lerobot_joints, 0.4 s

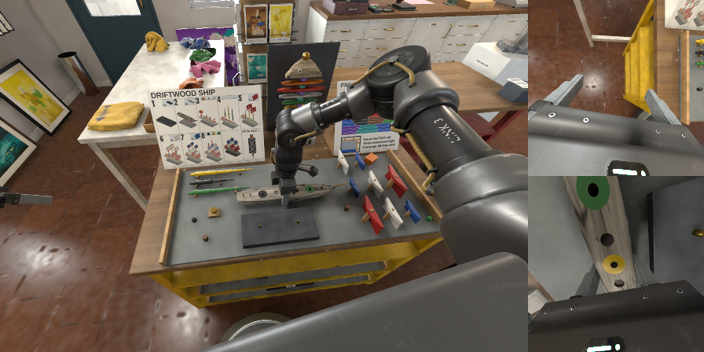R joints 95 20 -127 95 -54 2 82, 523 -195 837, 0 0 -100, -99 13 0, 56. L joints 115 71 -123 98 -50 3 -81, 569 498 1005, 47 -17 -87, -34 -94 0, 110. Torso joints 755. Base. Camera 125 -19 1447, 62 -16 -76, -26 -97 0
{"right_j1.pos": 95.5, "right_j2.pos": 20.1, "right_j3.pos": -127.2, "right_j4.pos": 95.3, "right_j5.pos": -54.4, "right_j6.pos": 2.1, "right_j7.pos": 81.7, "right_grip.pos": 51, "left_j1.pos": 115.1, "left_j2.pos": 71.0, "left_j3.pos": -122.7, "left_j4.pos": 98.3, "left_j5.pos": -50.2, "left_j6.pos": 2.9, "left_j7.pos": -81.5, "left_grip.pos": 100, "t1.pos": 754.9, "forward.pos": 0.0, "left.pos": 0.0, "turn_left.pos": 0.0}

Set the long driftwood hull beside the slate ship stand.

{"right_j1.pos": 97.6, "right_j2.pos": 20.7, "right_j3.pos": -126.1, "right_j4.pos": 97.7, "right_j5.pos": -56.0, "right_j6.pos": 2.8, "right_j7.pos": 83.1, "right_grip.pos": 42, "left_j1.pos": 115.2, "left_j2.pos": 71.2, "left_j3.pos": -122.6, "left_j4.pos": 98.4, "left_j5.pos": -50.3, "left_j6.pos": 2.9, "left_j7.pos": -81.5, "left_grip.pos": 100, "t1.pos": 755.0, "forward.pos": 0.0, "left.pos": 0.0, "turn_left.pos": 0.0}
